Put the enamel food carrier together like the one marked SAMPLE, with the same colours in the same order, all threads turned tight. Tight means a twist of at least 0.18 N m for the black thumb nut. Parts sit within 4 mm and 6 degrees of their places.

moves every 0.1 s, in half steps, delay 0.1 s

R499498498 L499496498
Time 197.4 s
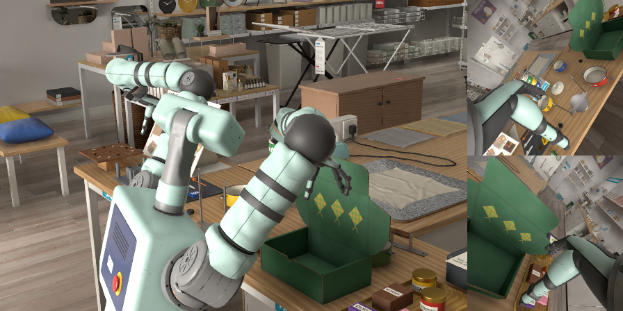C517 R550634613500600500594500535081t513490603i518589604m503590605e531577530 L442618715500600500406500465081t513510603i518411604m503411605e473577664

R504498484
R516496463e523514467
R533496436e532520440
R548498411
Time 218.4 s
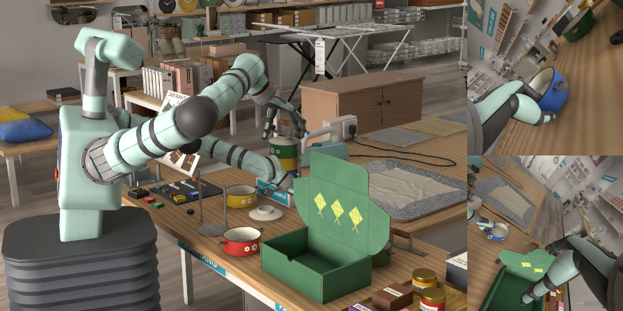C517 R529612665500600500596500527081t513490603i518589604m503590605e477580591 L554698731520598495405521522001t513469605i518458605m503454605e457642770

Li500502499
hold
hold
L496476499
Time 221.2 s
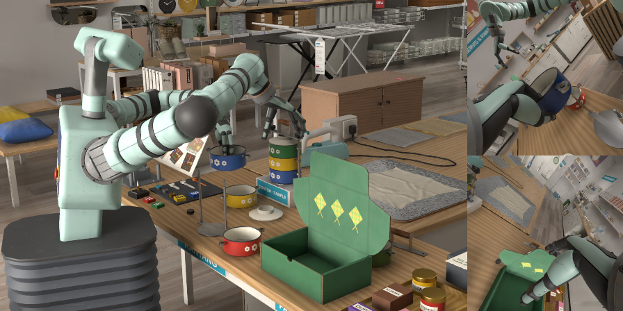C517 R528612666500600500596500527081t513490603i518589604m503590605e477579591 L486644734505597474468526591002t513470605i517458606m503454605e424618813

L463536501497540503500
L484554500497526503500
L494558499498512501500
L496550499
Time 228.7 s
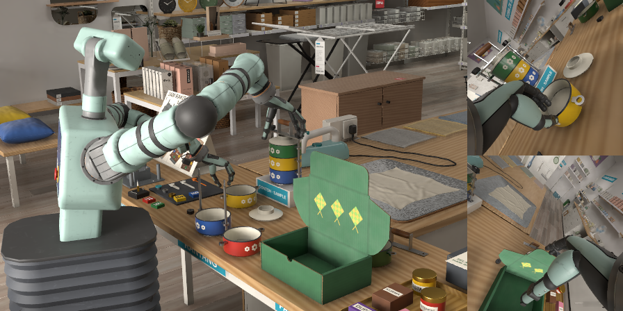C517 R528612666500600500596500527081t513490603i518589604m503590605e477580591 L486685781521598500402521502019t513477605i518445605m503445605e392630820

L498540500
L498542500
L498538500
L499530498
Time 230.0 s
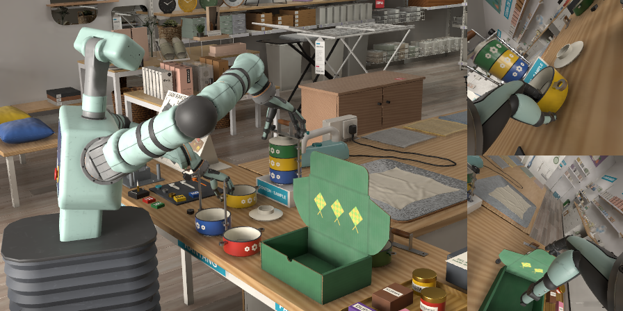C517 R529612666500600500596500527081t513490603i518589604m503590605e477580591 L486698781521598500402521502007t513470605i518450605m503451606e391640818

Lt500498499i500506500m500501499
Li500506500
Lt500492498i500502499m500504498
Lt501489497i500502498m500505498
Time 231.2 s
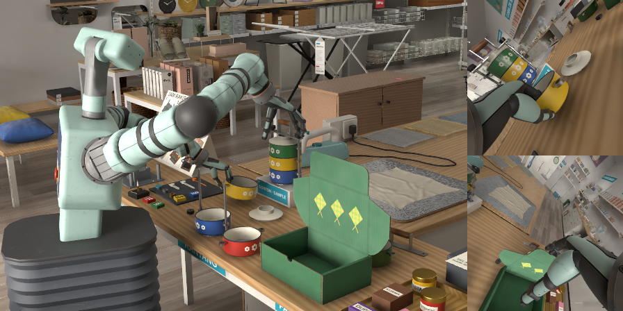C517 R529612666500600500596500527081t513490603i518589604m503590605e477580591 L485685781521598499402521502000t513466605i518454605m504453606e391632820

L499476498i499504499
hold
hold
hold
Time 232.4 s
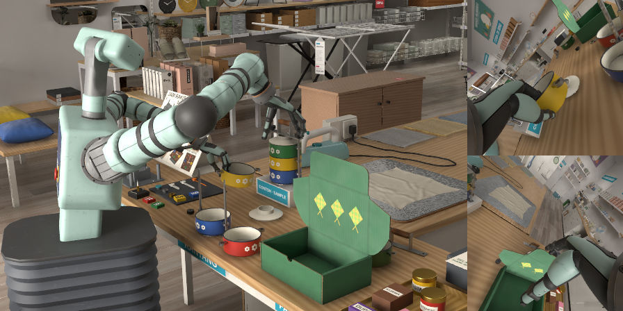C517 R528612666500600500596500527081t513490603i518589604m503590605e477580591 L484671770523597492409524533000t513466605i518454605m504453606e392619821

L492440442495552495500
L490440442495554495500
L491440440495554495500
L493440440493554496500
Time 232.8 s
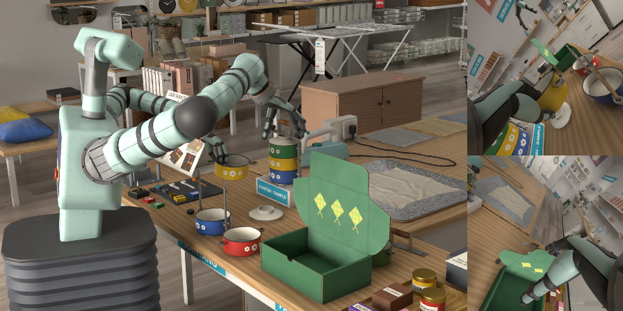C517 R529612666500600500596500527081t513490603i518589604m503590605e477580591 L482659758521596482429528565000t513466605i518454605m504453606e396613820

L493442440493554496500
L493444440493554496500
L492450444492554498500
L493472453494554499500
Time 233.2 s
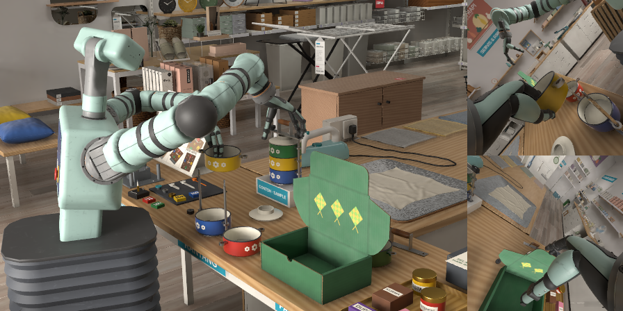C517 R529612666500600500596500527081t513490603i518589604m503590605e477580591 L481646745514595470462533586000t513467605i518454605m504453606e408618819

L497494464494552499500
L498516477494548500500e556534473
L497534487494540500500e546534475
L498546493496526499500e525534482
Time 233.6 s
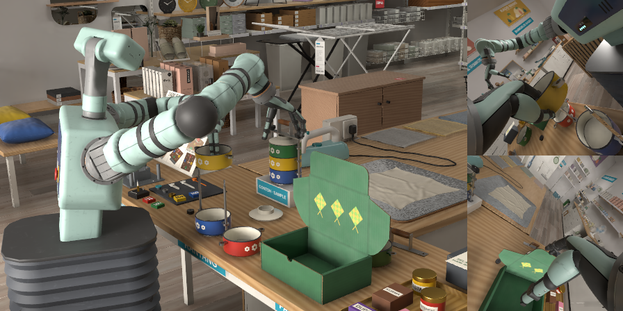C517 R529612666500600500596500527081t513490603i518589604m503590605e477580591 L480645736501593463499537593000t513467605i518454605m504453606e422625813

L499552498498512500500
L498548501500504500500
L496540501
L496520499
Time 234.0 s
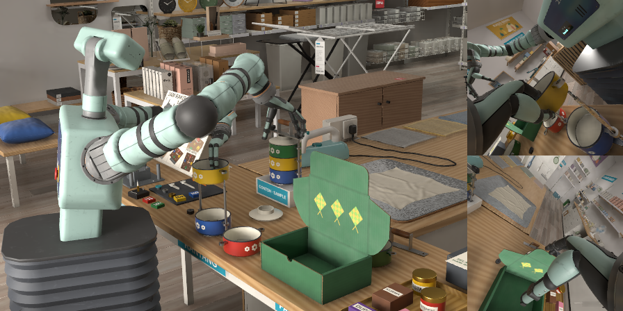C517 R529612666500600500596500527081t513490603i518589604m503590605e477579591 L480656736496592462511539592000t513467605i518454605m504453606e425633811

hold
hold
L499500498
L501506496500500502500
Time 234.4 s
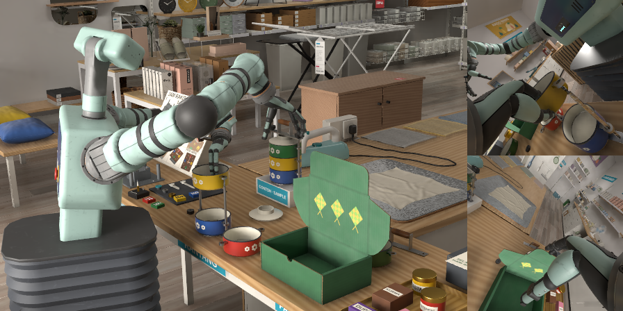C517 R529612666500600500596500527081t513490603i518589604m503590605e477579591 L480660736496592462511538592000t513467605i518454605m504453606e424634810

L501508496497500503500
L499510498
L499516498
L498520500
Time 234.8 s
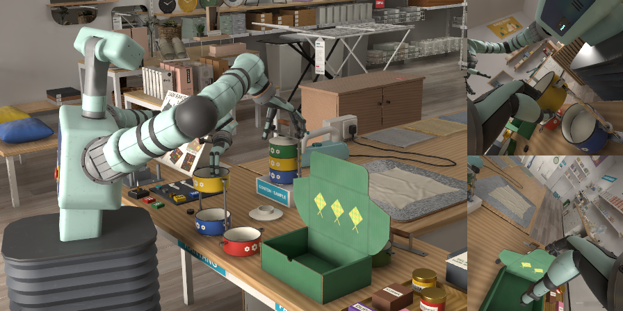C517 R529612666500600500596500527081t513490603i518589604m503590605e477579591 L480662735494592461510539591000t513467605i518454605m504453606e425636810

L498520500500500500500
L498520500
L498520500
L496518499
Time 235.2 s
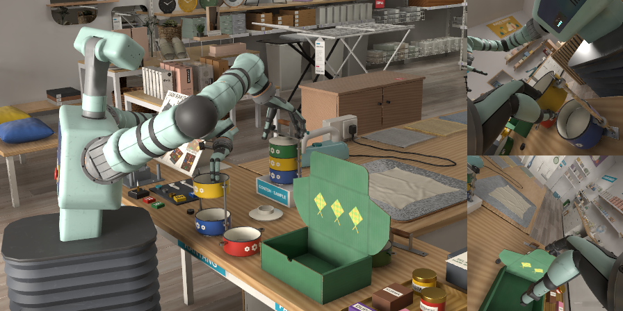C517 R529612666500600500596500527081t513490603i518589604m503590605e477579591 L480667735494592461510539591000t513467605i518454605m504453606e425639809

L496508499
hold
hold
L499514498
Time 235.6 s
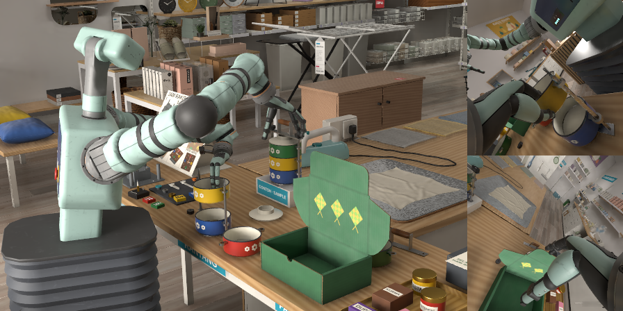C517 R529612666500600500596500527081t513490603i518589604m503590605e477579591 L480670735494592461510539591000t513467605i518454605m504453606e424641808

L499534498
L498544500501502502500
L498546500
L498538500
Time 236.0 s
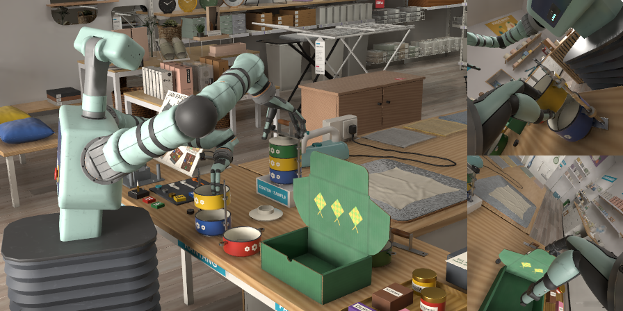C517 R529612666500600500596500527081t513490603i518589604m503590605e477579591 L480677735493592462510539592000t513467605i518454605m504453606e424644807

L498526500
L498518500
L498514500502500500500t501493498i500502499m500504498
Lt500498500i500501500m500501500e507498498
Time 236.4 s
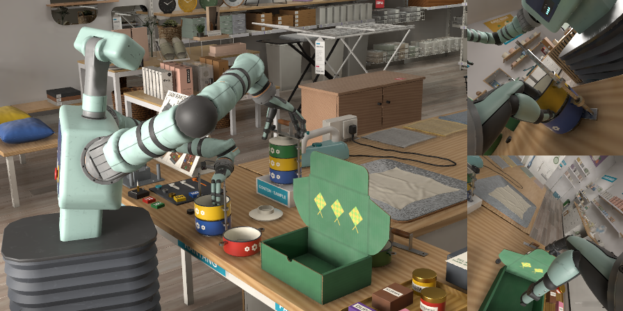C517 R529612666500600500596500527081t513490603i518589604m503590605e477579591 L480685735493592462510539592000t513467605i518454605m504453606e424648805

L498500500t500501500i500499500m500499500
Lt500502500i500499500m500499500
Lt500502500i500498500m500498500
L498500500t500503500i500497500m500497500
Lt500507500i500494500m500494500
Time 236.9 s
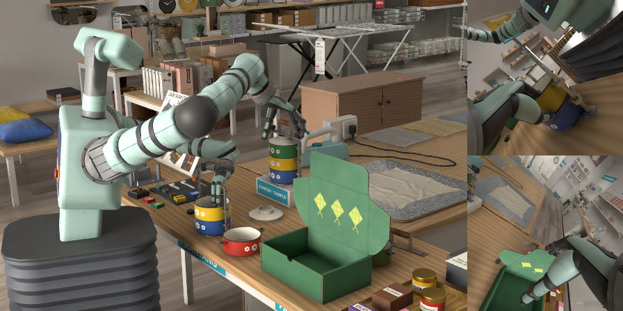C517 R529612666500600500596500527081t513490603i518589604m503590605e477580591 L480686735492592463510538592004t513468605i518453605m504452606e424648805

Lt500510499i500493500m500491500
Lt500507499i500495500m500491499
Lt500503499m500497499
Lm500501500
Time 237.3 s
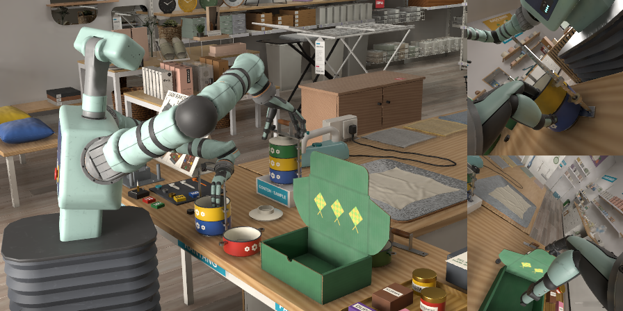C517 R529612666500600500596500527081t513490603i518589604m503590605e477580591 L480686735492592462510538592019t512476605i518446605m504444606e424648805

Lt500499500
Lm500502500
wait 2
L498478500
L498458500
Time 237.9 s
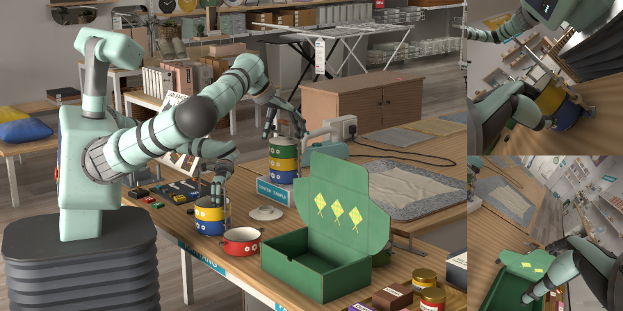C517 R529612666500600500596500527081t513490603i518589604m503590605e477580591 L480686735492592463510538592019t512476604i518445605m504445605e424648805

L498438500
L498420500
L498414500
L498414500
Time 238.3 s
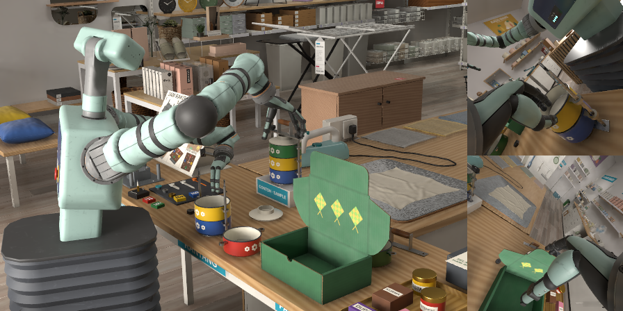C517 R529612666500600500596500527081t513490603i518589604m503590605e477580591 L480671735493593463510538592019t512476604i518445605m504445605e425641808

L498414500e510454509
L498416500498500500500e511452507
L500430498501494494500
L502448499503488486500
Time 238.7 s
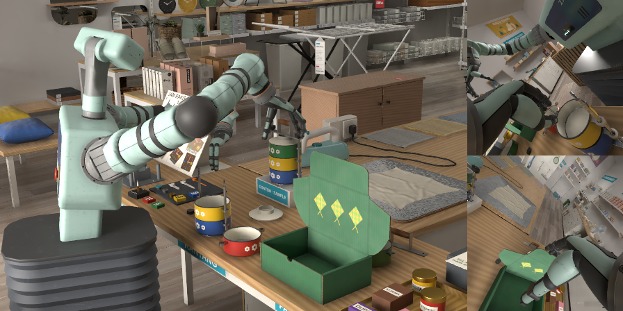C517 R529612666500600500596500527081t513490603i518589604m503590605e477580591 L480653735494593463510538592019t512476604i518445605m504445605e427631810

L504470501508478477500
L508486502512468470500
L510492501513466466500
L511492499513466466500
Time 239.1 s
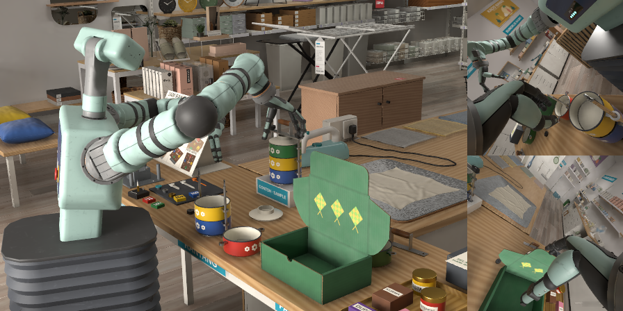C517 R528612666500600500596500527081t513490603i518589604m503590605e477580591 L483648736518594471498530595019t512476604i518445605m504445605e421626814

L511494499513466466500
L513494499513466464500
L513494499513466464500
L511492499513468466500
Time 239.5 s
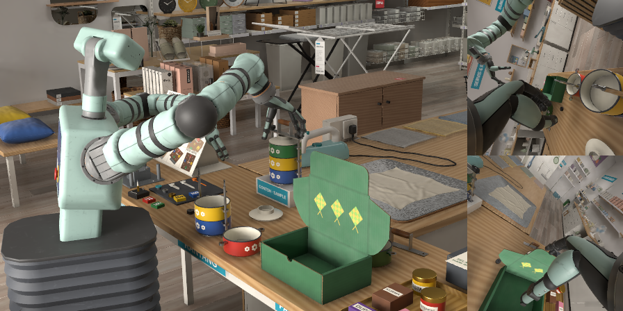C517 R529612666500600500596500527081t513490603i518589604m503590605e477580591 L487646736547587489479523595019t512476604i518445605m504445605e415621817

L509492498509474473500
L506494500505482481500
L504496501503490488500
hold
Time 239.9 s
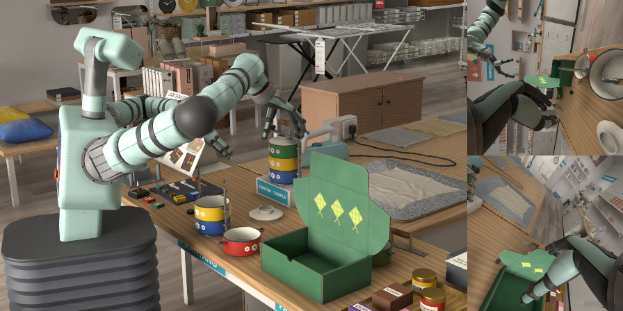C517 R529612666500600500596500527081t513490603i518589604m503590605e477580591 L489645736563578503467522592019t512476604i518445605m504445605e414623817

L498498500
hold
L498496500
L504492501498498500500
L521482505491494496500e504494499
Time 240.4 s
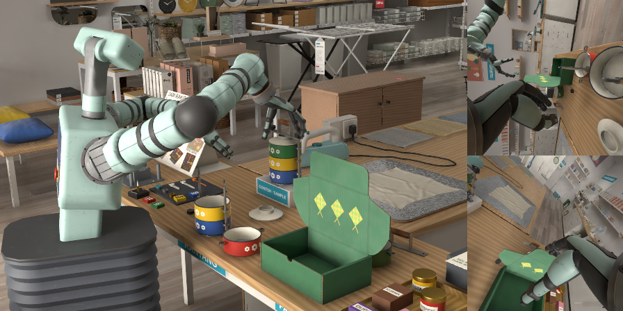C517 R529612666500600500596500527081t513490603i518589604m503590605e477580591 L489645736563577504467522592019t512476604i518445605m504445605e414623816

L543466511482488489500e506486500
L561450520475484483500e506480500
L574432527467484477500e507474498
L580416533462486472500e509468496
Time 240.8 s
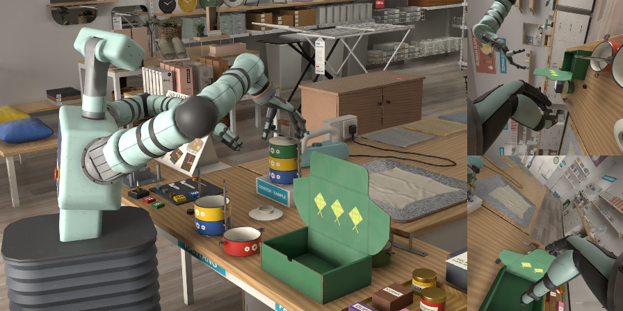C517 R529612666500600500596500527081t513490603i518589604m503590605e477580591 L499639739569573500461536585018t512476604i518445605m504445605e415620816

L578406541462494470500e507464498
L569400546466504471500e505462497
L553404551473514477500e503460497
Re501500502 L533418556483522487500e501458496
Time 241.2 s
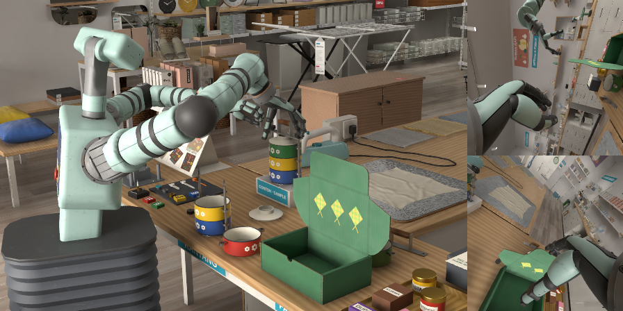C517 R529612666500600500596500527081t513490603i518589604m503590605e477579591 L517618747582555485469565569018t512476604i518445605m504445605e417611816

L517438562492526500500e501458494
L502468573504526517500e497458495
L488486588512518534500e493456494
L478502604516506550500e491460494
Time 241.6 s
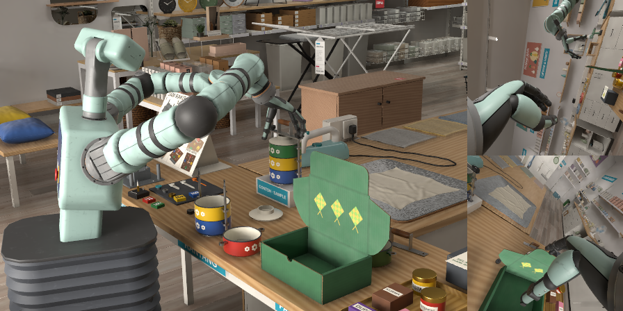C517 R529612666500600500596500527081t513490603i518589604m503590605e477580591 L522605761577554466481570569018t512476604i518445605m504445605e416601815

L468512616518492558500e491464494
L460514624515480564500e491470494
L455508619511470563500e491472494
L452504605506466555500e491474494
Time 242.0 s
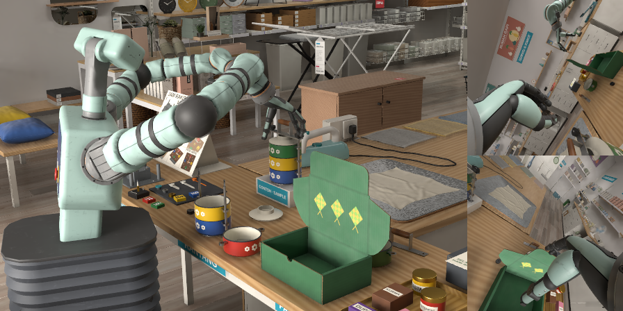C517 R528611666500600500596500527081t513490603i518589604m503590605e476579591 L515608787549584476453548574018t512476604i518445605m504445605e412593814

L453500587505466545500e493480496
L461498562504472534500e497488497
L474496537501482521500
L488498515499492510500
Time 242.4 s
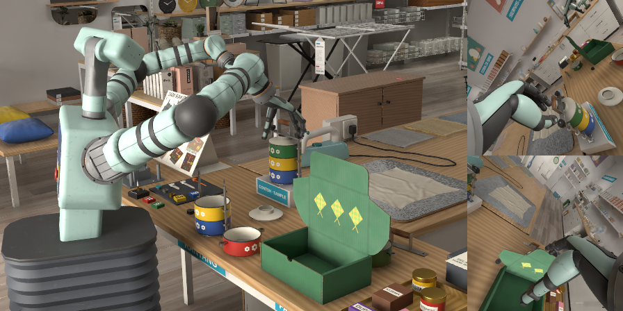C517 R528611666500600500596500527081t513490603i518589604m503590605e476579591 L504610808521597487423524559018t512476604i518445605m504445605e409589813

L498498501501498502500
L499496496
hold
hold
